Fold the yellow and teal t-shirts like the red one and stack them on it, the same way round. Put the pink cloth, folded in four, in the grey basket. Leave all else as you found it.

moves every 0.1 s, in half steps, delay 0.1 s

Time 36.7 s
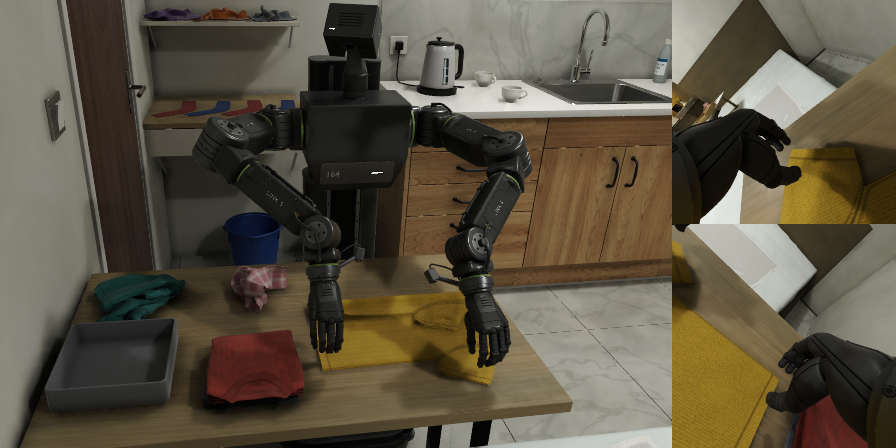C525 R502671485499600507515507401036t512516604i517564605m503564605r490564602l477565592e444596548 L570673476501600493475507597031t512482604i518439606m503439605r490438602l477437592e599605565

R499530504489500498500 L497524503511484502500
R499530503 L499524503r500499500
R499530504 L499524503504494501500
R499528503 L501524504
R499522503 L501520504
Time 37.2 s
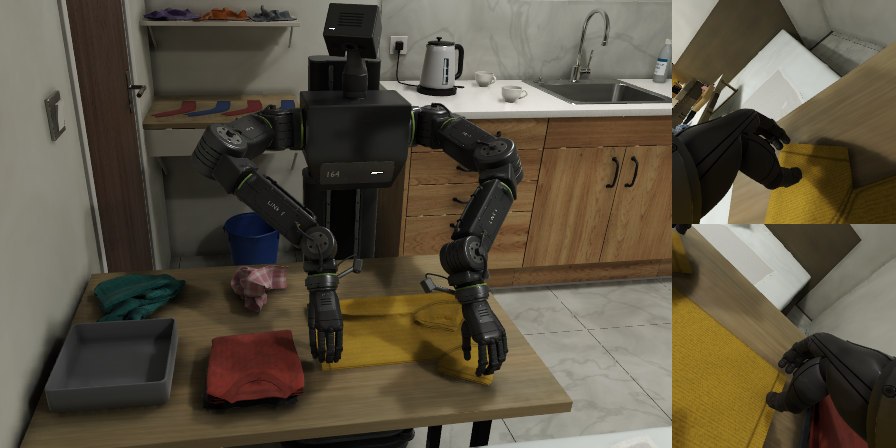C525 R502678485500600501515501401036t512516604i517564605m503564605r490564602l477565592e443599548 L570678477500600500466500594035t512484604i518437606m503437606r489437602l477435592e594609564

R501518502 L501516502
R501514502 L499512503
L499508503
R501504502
hold
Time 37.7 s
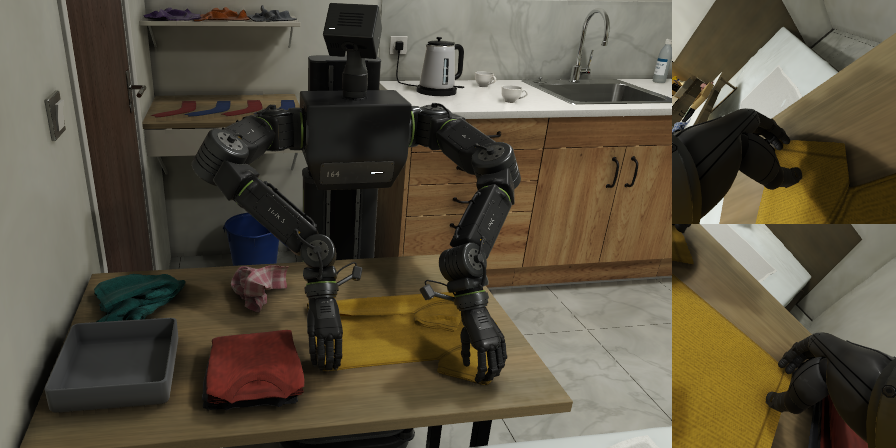C525 R502681485500600500515500401036t512516604i517564605m503563605r490564602l477565592e444602548 L570681477500600500465500594035t512484604i518437606m503437605r489436602l477435592e593611563

Rm501500500
Rt501500500
Ri500499500
Rt501499501m500500501 Lt501501500
Rt501501500i500498500m500498500r500498500l500499500 L501504504500500500500t501499500i500501500r500503500l500502500
R499504504496500499500t501507499i500497500r500494500l500495500 L499504504495500498500t501494499i500503499m500502499r500507500l500506500
R500504506491500499500t502516497i500492499m500496499l500494500 L498504507492500496500t501488498i500506499m500503499
R498504507491500499500t503526492i500488497m500494498 L498504507t502481496i500510498m500505499
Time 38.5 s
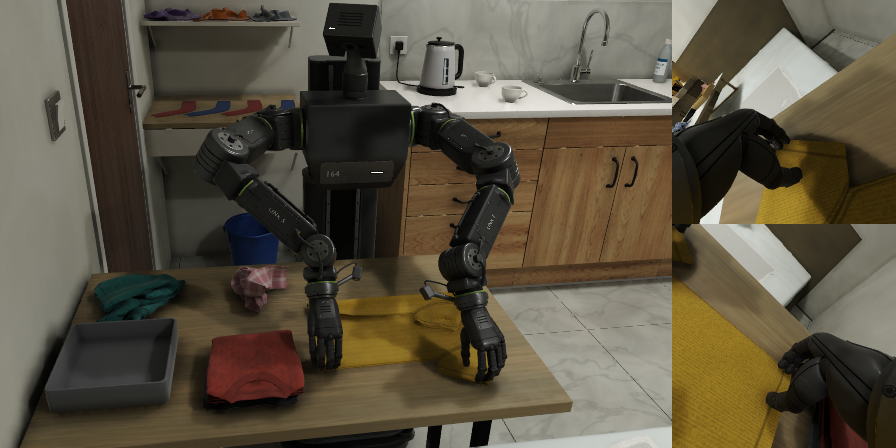C525 R502681486500600500515500401034t512516604i517562605m504562605r490562602l477564592e444602547 L570681477500600499465501594033t513483604i518437605m503437605r489439602l477437592e593611563

R498504507t503527490i500486496m500492498r500497500l500497500 L498502507t502474492i499514497m500507499l500502500
R498502507t502518493i500490497m500493498r500496500l500496500 L498502507t502478491i499513496m500508498r500502500l500503500
R499498509t500505499i500494499m500496500r500495500l500495500 L499500509t501488495i500509498m500507499r500504500l500504500
Rt500501501i500495499r500495500l500495500 L499500509t500497499i500505499r500505500l500505500e497496499
R501498508t499499502i500495500m500498501r500496500l500496500 L499500509t500500501i500505500m500502501r500505500l500505500
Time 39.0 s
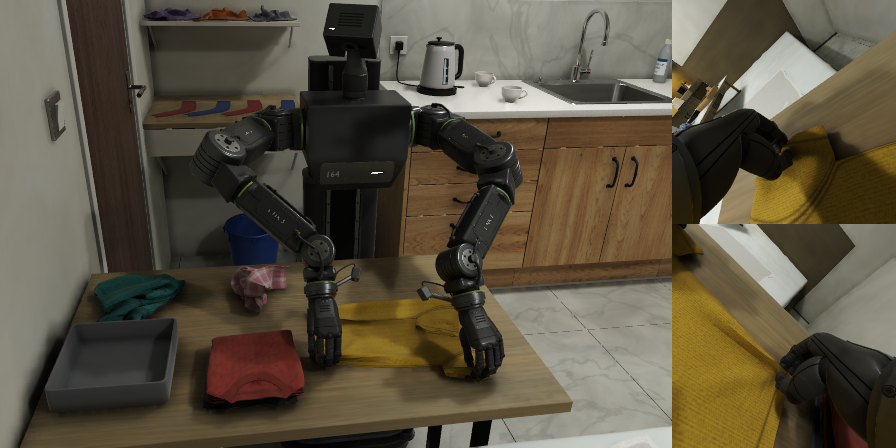C525 R502682486501600496515496401000t515540598i518552603m504554603r490555602l477557592e442603548 L569682478502600496465504594001t514461599i517448603m503447603r489445602l477443592e594610564

R500500506t499497502i500496500r500497500l500497500 L498500507t500502502i500504500r500504500l500504500
R500500506t499498501m500498500r500497500l500497500 L498500507t500503502i500503500l500503500
R498500507t499499501m500498500r500497500 L498500507r500503500l500503500
R498500507i499497499l500498500 L498500507i500503500m500501500
R499500509t500504500i499495499m500498500 L498500507t500499500
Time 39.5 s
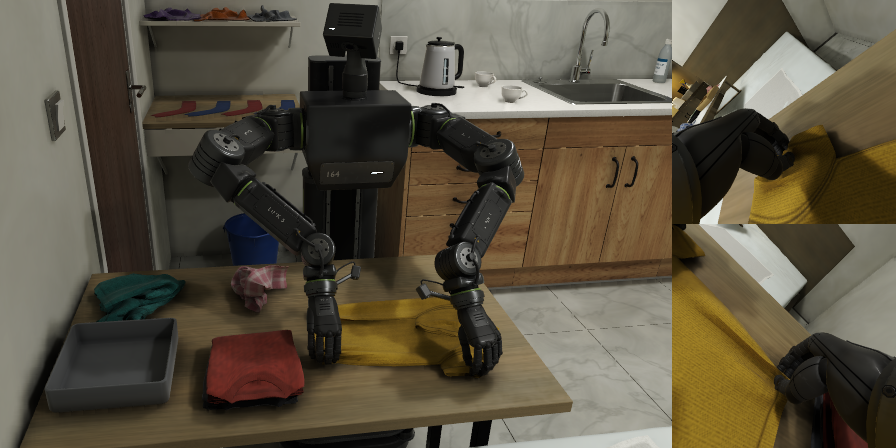C525 R502682487501600496515496401002t514537601i518550604m504552604r490550602l477551592e441602548 L569682479501600496465504594002t514464601i517450604m503448604r489451603l477449592e595609564

Rt501507497i499493498m500497499r500499500l500498500 L499500509t500497499i500504499m500502500l500501500
R500500506t501510496i500491497m500496499r500499500 L499502509t501489496i500507497m500504499r500501500l500501500
R500500506t502513494i500488496m500494499r500498500 L498502507t501486494i499509497m500505499
R498500507t502516492i500487495m500494498 L498502507t502482491i499512495m500506498r500501500l500501500
R498500507i499486495m500494498r500498500l500498500 L498500507r500502500l500502500
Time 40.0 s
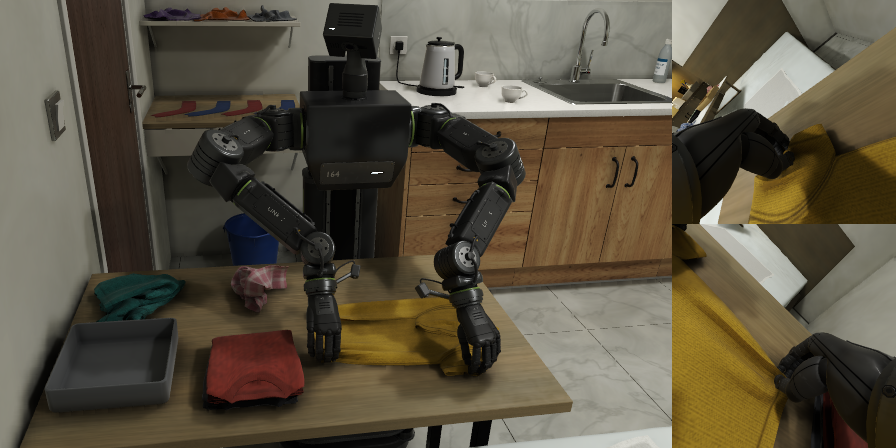C525 R502682488501600496515496401000t514538601i518550605m504550604r490548602l477549592e441602548 L569681480502600496465504594000t514463601i518451604m503451604r489453603l477451592e595609564

Rt502515493i499487495 L498502507500500500500t502484493i500513496
Rt501513494i499488496m500495498 Lt502487494i500512496m501503499
Rt501511495i500489496r500499500 Lt501489495i500511496r500502500l500501500
Rt502513494i500487496r500499500l500499500 Lt501486493i499513495m501504499l500502500
Rt503520489i499483493m501493497 Lt502480489i499517493m500506498
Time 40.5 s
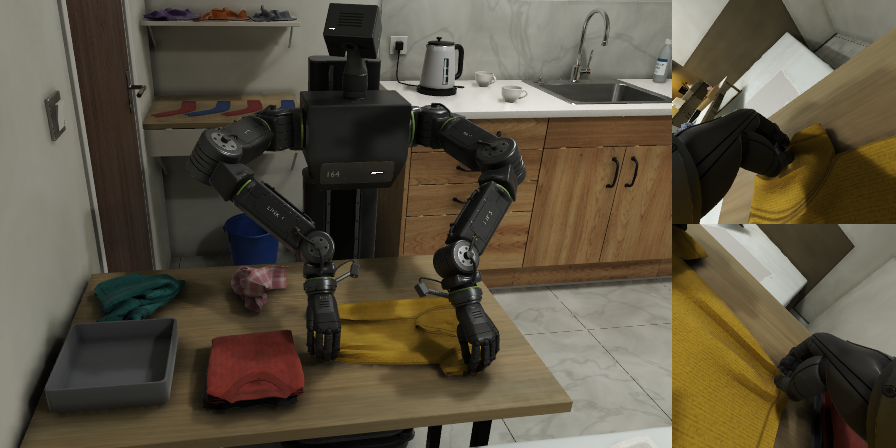C525 R502681489501600496515496401000t514538601i518550605m503549604r490545603l476547592e440602549 L569681480502600496465504594000t514462602i518451605m504453604r489455603l477453592e596608564

Rt503521488m501492497 Lt502478488
R501502502t503522488i499483493r500499500 Lt502478488i498517493r500501500
Lm500506497l500501500
Ri501482493l501499500 L499502503r500502500
Rm500492496r500499500 Li495516493
Lt503481489
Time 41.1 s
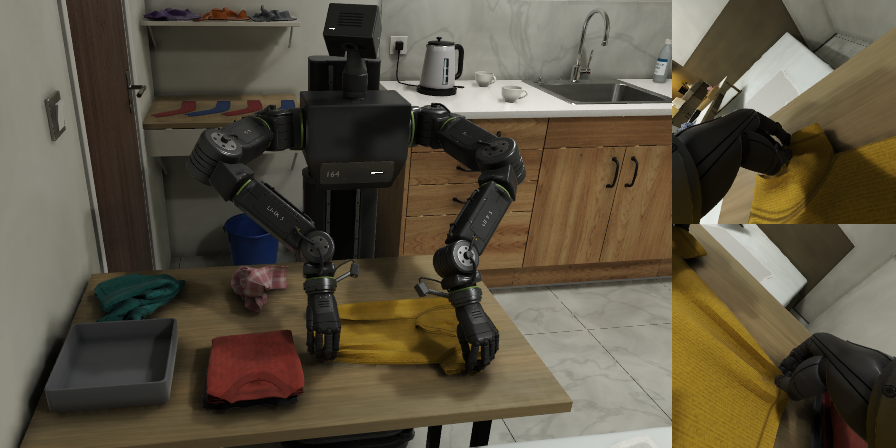C525 R502681489501600496515496401000t513538602i515550605m504548605r490544602l477546592e440602549 L568681480501600496465504594000t514458601i522452605m503454604r489457603l476456592e596608564

Rt504522487i502481492 Lm501507497l500501500
Lt503481489i492513494
hold
Li493514494r500501499
Li498517492
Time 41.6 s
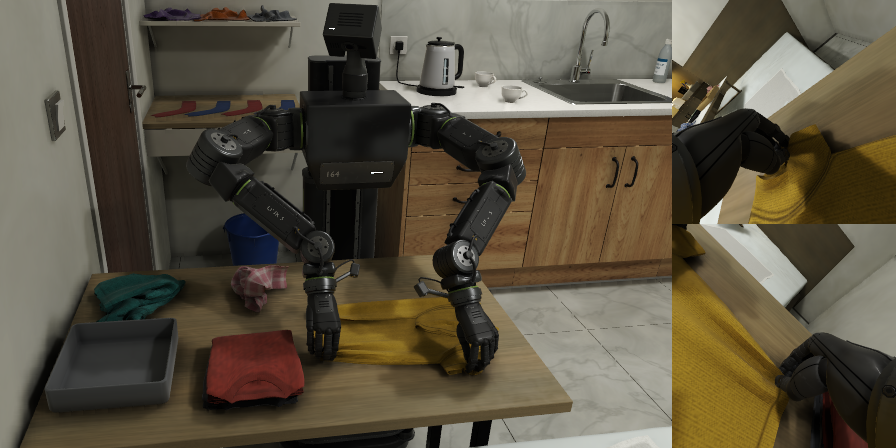C525 R502681489501600496515496401000t512538602i515550605m503548605r490543603l477545592e440602549 L568681480501600496465504594000t510456600i518453605m502453605r489458603l476457592e596608564

Lm502509496l500501500
hold
Lt508482489i501518492
L501502502
R501500502 L501500502
R501500502498500501500 L501496502
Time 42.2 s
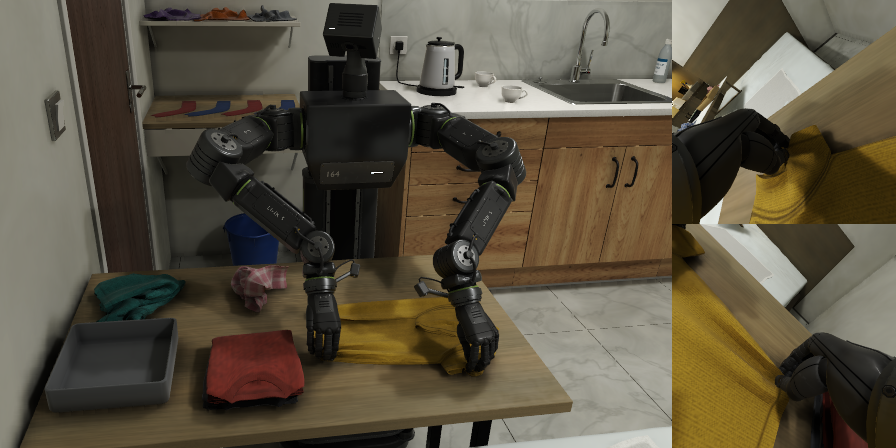C525 R502681489501600496515496401000t512538602i515550605m503548605r490543603l477545592e440602549 L568681480502600496465504594000t510457600i519453605m503452606r489459602l476457592e596608564

R501496502496500499500 L499488504497502499500
R499492503 L499480509m501511495
R499486504493500498500 L500470513496504499500
R499482504491500499500 L500462517493506498500
R500478506489500498500 L499456522491506499500r500501500
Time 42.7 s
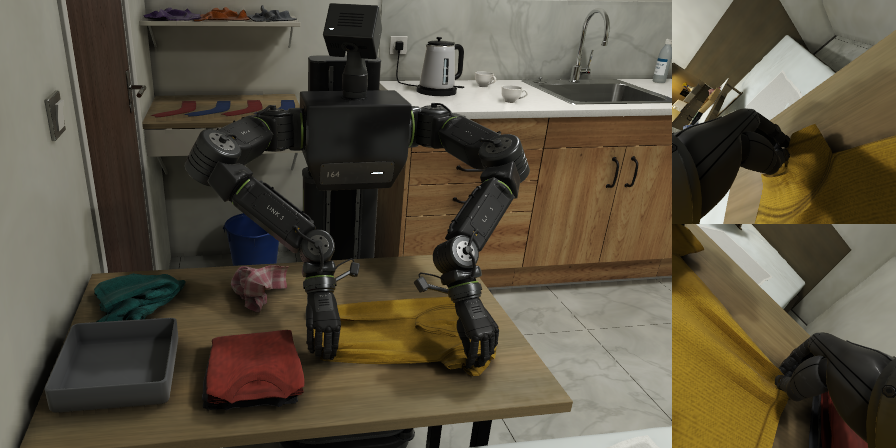C525 R502680489501600493515493401000t512538602i515550605m503548604r490543603l477545592e439602549 L568678481502600494466506594000t510457600i519453605m502452606r489459602l476457592e597607565

R501478508489500498500 L497454527490508497500e529466515
R499478509487500498500 L498454530490508497500e529462517
R500478511485500499500 L496456537489510498500t506481489
R498480511484500497500 L495460542488510496500
R498480513484500497500 L495464546488512496500
